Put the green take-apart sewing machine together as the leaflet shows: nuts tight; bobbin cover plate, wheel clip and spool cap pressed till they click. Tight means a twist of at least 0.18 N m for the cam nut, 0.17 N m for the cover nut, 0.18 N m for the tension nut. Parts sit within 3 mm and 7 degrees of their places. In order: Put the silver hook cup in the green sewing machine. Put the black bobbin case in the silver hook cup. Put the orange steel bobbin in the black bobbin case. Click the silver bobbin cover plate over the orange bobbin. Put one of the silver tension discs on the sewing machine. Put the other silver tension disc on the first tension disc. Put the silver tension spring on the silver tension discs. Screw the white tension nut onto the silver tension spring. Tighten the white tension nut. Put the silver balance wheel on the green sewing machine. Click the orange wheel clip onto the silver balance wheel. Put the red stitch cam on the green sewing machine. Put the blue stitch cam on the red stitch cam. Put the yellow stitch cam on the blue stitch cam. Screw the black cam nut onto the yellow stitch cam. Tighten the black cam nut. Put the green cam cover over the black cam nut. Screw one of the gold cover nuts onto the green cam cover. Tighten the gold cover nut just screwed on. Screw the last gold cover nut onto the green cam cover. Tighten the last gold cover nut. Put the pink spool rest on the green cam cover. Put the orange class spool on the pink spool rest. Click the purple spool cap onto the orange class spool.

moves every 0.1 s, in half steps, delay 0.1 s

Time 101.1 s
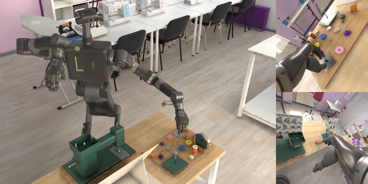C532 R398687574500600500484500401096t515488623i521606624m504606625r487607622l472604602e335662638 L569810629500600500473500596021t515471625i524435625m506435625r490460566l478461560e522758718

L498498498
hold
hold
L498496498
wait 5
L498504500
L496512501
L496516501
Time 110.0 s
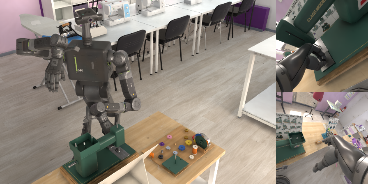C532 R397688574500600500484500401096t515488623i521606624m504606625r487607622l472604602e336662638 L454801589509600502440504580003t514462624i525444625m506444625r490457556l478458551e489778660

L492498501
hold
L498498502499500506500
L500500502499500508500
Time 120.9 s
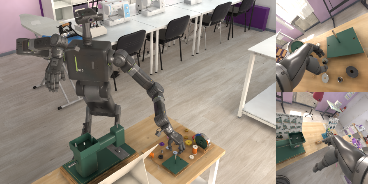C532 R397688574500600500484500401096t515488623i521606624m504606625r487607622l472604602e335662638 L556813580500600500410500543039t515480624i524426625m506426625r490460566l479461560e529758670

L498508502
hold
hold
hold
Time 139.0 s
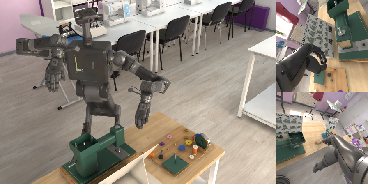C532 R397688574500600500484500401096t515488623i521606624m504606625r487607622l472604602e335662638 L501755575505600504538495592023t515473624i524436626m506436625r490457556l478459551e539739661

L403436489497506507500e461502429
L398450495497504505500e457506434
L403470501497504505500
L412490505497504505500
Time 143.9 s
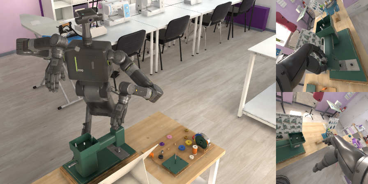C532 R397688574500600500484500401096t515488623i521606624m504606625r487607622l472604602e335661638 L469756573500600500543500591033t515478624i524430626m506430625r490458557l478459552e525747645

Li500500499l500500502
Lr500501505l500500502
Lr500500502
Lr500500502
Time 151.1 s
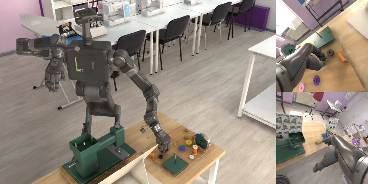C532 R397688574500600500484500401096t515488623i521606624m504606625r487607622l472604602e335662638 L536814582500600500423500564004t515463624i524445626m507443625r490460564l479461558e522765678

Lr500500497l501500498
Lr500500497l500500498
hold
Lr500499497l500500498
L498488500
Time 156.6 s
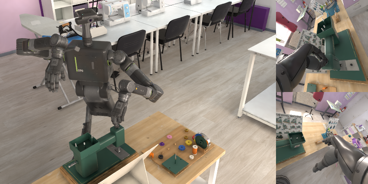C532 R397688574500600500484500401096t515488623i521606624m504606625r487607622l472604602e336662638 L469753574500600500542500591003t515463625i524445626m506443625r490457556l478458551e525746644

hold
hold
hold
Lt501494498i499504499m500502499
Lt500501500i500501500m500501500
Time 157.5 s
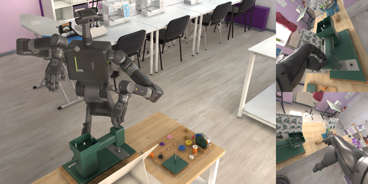C532 R397688574500600500484500401096t515488623i521606624m504606625r487607622l472604602e336662638 L469754574500600500542500591007t515465625i524443626m506442626r490457556l478458551e525746644

Lt500507499i499491499m500493499r500502504l501502502
Lt500505499i499493499m500495499l500501503
Lt500504500m500497500r500502507l501502506
Li500499500r500500504l500501503
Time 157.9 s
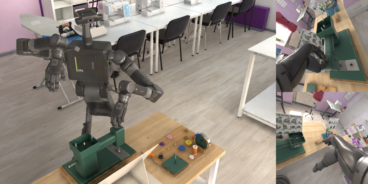C532 R397688574500600500484500401096t515488623i521606624m504606625r487607622l472604602e336662638 L469754574500600500542500591019t515470624i523436625m506436625r490459559l478459553e525746644

Lr500500503
Lr500500502l500500502
Lr500500502
Lr500500502
L498494502r500500502l500500502
L498488502
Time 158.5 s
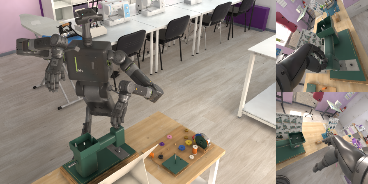C532 R397688574500600500484500401096t515488623i521606624m504606625r487607622l472604602e336662638 L469754574500600500542500591020t515471625i523436625m506436625r490459564l478460558e525746644

L498480502r500501501l501500501
L498474502
L498470502l501501501
L499472504
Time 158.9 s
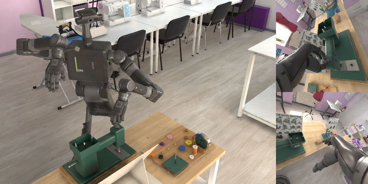C532 R397688574500600500484500401096t515488623i521606624m504606625r487607622l472604602e336662638 L469750574500600500542500591020t515471625i524436625m506436625r490460566l479460559e525745643

L498478502
L498488502
hold
hold
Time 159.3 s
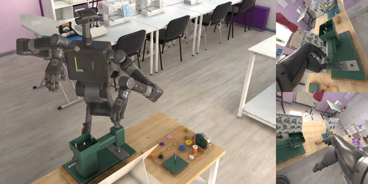C532 R397688574500600500484500401096t515488623i521606624m504606625r487607622l472604602e336662638 L469747574500600500542500591020t515471625i524436625m506436625r490460566l479461560e525743641

L498496502
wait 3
L512490496
L529484490500498500500
L552478482500496498500
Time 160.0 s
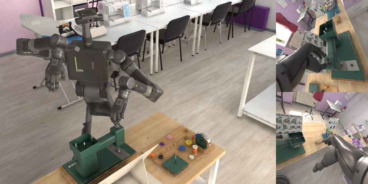C532 R397688574500600500484500401096t515488623i521606624m504606625r487607622l472604602e336662638 L470747574500600500542500591020t515471625i524436625m506436625r490460566l479461560e525743641

L568478479500492498500e518484509
L590478478500488498500
L602484480500486498500
L613494483499484496500
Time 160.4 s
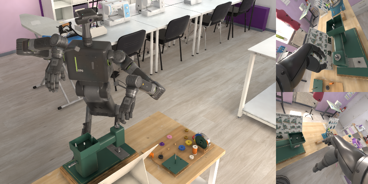C532 R397688574500600500484500401096t515488623i521606624m504606625r487607622l472604602e336662638 L483743569501600500538499593020t515471625i524436625m506436625r490460566l479461560e529739643

L614506489497484496500
L615518496497482496500
L614526503497480496500
L612534507500478498500
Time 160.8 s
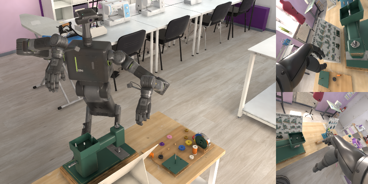C532 R398688574500600500484500401096t515488623i521606624m504606625r487607622l472604602e335662638 L506744566502600500527500596020t515471625i524436625m506436625r490460566l479461560e536735651

L609540512500478498500e518506550
L605546514500478498500
L603548514498476498500
L603550514498476500500
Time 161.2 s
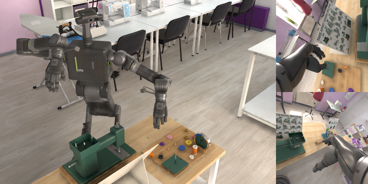C532 R398687574500600500484500401096t515488623i521606624m504606625r487607622l472604602e335662638 L529752568503600500512500599020t515471625i524436625m506436625r490460566l479461560e540736662

L603548514500478500500
L605548514500478502500
L607546512500478502500
L607544510500478502500
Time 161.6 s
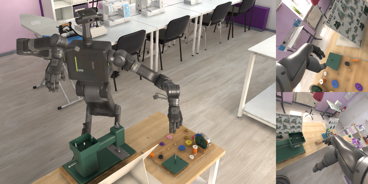C532 R397688574500600500484500401096t515488623i521606624m504606625r487607622l472604602e335662638 L550763570502600500496500600020t515471625i524436625m506436625r490460566l479461560e541739667

L604538506500480500500
L594530504500484500500
L579522502500488500500
L561512499
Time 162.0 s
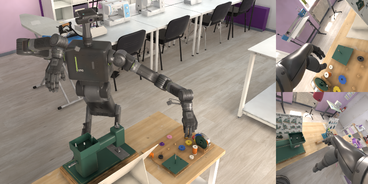C532 R398688574500600500484500401096t515488623i521606624m504606625r487607622l472604602e335662638 L571771572500600500483499599020t515471625i524436625m506436625r490460566l479461560e541738666

L542506498498496498500
L522502499
L508498501500498498500
L498496502
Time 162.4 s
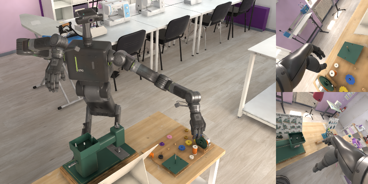C532 R397688574500600500484500401096t515488623i521606624m504606625r487607622l472604602e335662638 L581774571500600500479500598020t515471625i524436625m506436625r490460566l479461560e541736662

hold
hold
R498504502 L498502502
R498516502e503520495 L498514502e497520494
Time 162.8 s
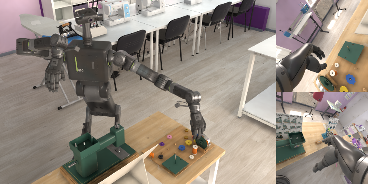C532 R397688574500600500484500401096t515488623i521606624m504606625r487607622l472604602e335662638 L581774571500600500479500598020t515471625i524436625m506436625r490460566l479461560e541736662

R498534502e503538493 L498532502e495540493
R498550500e501552492 L496548503e495554493
R498552500e501552492 L498550502e495552495
R496546501e501548492 L498546502e497550494
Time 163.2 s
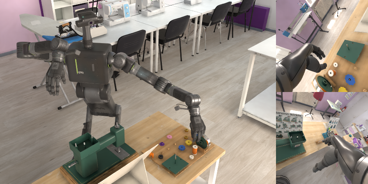C532 R398694574500600500484500401096t515488623i521606624m504606625r487607622l472604602e335668637 L581780571500600500479500598020t515471625i524436625m506436625r490460566l479461560e540743661

R496542503e501546494 L498542500e497548494
R496540503e501546494 L496538503e499548494
R499534504e503542493 L496532503e499546496
R499518504e505532495 L498518502e501538496
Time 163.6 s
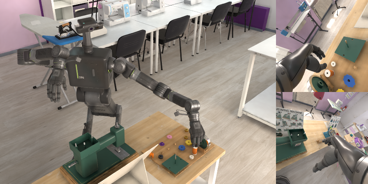C532 R397703573500600500484500401096t515488623i521606624m504606625r487607622l472604602e334678636 L581789571500600500479500598020t515471625i524436625m506436625r490460566l479461560e539753661

Le501518496
hold
hold
hold
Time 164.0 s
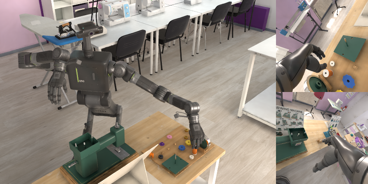C532 R398706574500600500484500401096t515488623i521606624m504606625r487607622l472604602e334682635 L581792571500600500479500598020t515471625i524436625m506436625r490460566l479461560e539758661

R496500503
L498500502t500502500i500498500m500498500
R498498502 L498510500502498500500t500507500i500492500m500492500
L498524500506496501500t500507500
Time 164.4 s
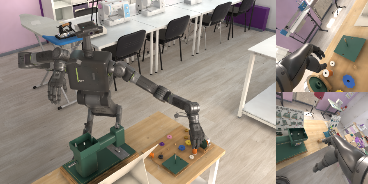C532 R397706574500600500484500401096t515488623i521606624m504606625r487607622l472604602e334682635 L581792571500600500479500598022t515472625i524435625m506435625r490460566l479461560e539758661

L498540498506494501500
L498550500504496499500
L496554503498500500500
L497552507494504499500
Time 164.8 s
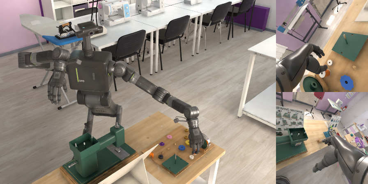C532 R397706574500600500484500401096t515488623i521606624m504606625r487607622l472604602e334682635 L581801571500600504476496597035t514478625i524428625m506428625r490460566l479461560e538759659

L497542505494504499500
L499530504496502499500
L498516502498502500500
hold
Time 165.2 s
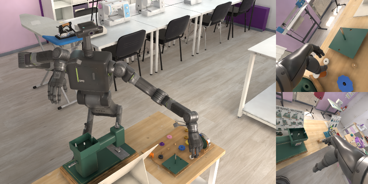C532 R398706574500600500484500401096t515488623i521606624m504606625r487607622l472604602e334682635 L581810571500600500478500598035t514478625i524428625m506428625r490460566l479461560e536763660

hold
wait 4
L498504502
L498510502
L496516501
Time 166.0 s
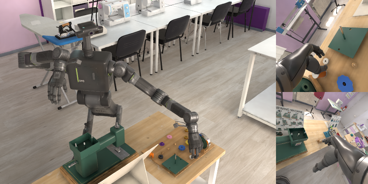C532 R398706574500600500484500401096t515488623i521606624m504606625r487607622l472604602e334682635 L581810571500600500479500598035t514478625i524428625m506428625r490460566l479461560e536764660

L498516500
L498516500
L498510502
L496504503
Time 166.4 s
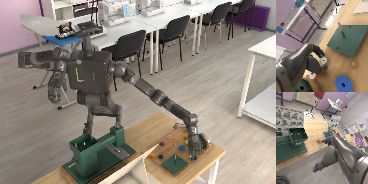C532 R398706574500600500484500401096t515488623i521606624m504606625r487607622l472604602e334682635 L581814571500600500479500598035t514478625i524428625m506428625r490460566l479461560e535765659

hold
L498498502
hold
hold
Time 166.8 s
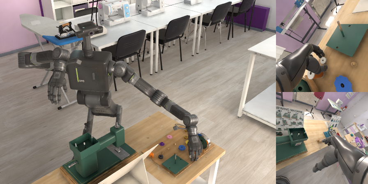C532 R398706574500600500484500401096t515488623i521606624m504606625r487607622l472604602e334682635 L581815571500600500479500598035t514478625i524428625m506428625r490460566l479461560e534765659

Lt501492500i500506500m500505500
Li500510500
Li500505500m500505500
Lt500495500i500505500m500505500
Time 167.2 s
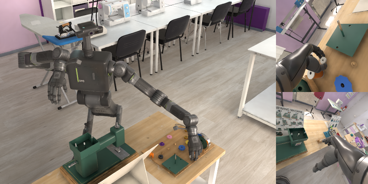C532 R398706574500600500484500401096t515488623i521606624m504606625r487607622l472604602e334682635 L581815571500600500479500598024t515472625i524434626m506432625r490460566l479461560e534765659

Lt500500499i500501500m500505500
Lt500496498i500503499m500501499l500500499
Lt501490497i499505498m500503498r500499498l500500498
Lm500502498r500500497l501500497
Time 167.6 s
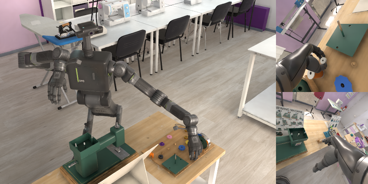C532 R398706574500600500484500401096t515488623i521606624m504606625r487607622l472604602e334682635 L581815571500600500479500598021t515471624i524436625m506435625r490460566l479461560e534765659

Lt501489498i499506499m500504499r500500497
Lt501489497m500504498r500500497l501499497
Li499507498m500505498r500500497
Lt501488497i499508498m500506498r500500497l500500498
